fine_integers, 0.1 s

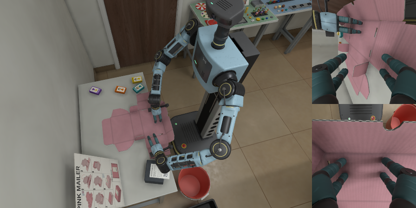R 384 27 817, -3 0 -100, 1 100 0, 72, tips 18 -44 131, 19 44 131, -19 44 131, -19 -44 131. L 457 234 885, 4 -82 -57, -17 56 -81, 71, tips 19 44 131, 19 -43 131, -19 -44 131, -19 43 131. Base. Camera 542 646 2016, -13 -51 -85, -97 26 -1
38404,2667,81732,-94,-31120,14,7200,1828,-4401,13139,1857,4419,13123,-1857,4369,13099,-1857,-4429,13114,45707,23420,88451,2560,-27310,14352,7119,1854,4392,13100,1857,-4347,13092,-1857,-4369,13100,-1857,4350,13136,0,0,0

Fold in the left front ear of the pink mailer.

38352,2573,81010,-107,-30957,62,7165,1823,-4398,13138,1857,4456,13120,-1857,4709,13191,-1857,-4139,13196,40860,24747,87203,3473,-25835,14435,7160,1854,4413,13099,1857,-4447,13116,-1857,-4356,13117,-1857,4452,13156,-9,-2,1
